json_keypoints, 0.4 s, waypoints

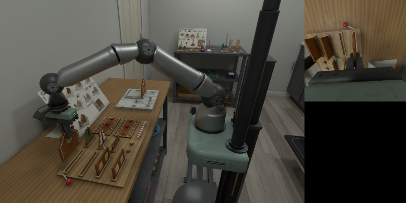R 617 317 157, 0 0 -100, 100 -1 0, 6. Base. Camera 141 827 620, 20 -86 -47, -98 -22 -2
{"arm": {"points": [616.9, 317.2, 277.0, 604.4, 317.0, 156.9, 630.4, 316.7, 157.1]}, "base": [0.0, 0.0, 0.000]}

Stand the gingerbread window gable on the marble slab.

{"arm": {"points": [616.2, 272.3, 349.1, 606.8, 273.9, 229.0, 626.3, 269.7, 229.1]}, "base": [0.0, -0.1, 0.000]}
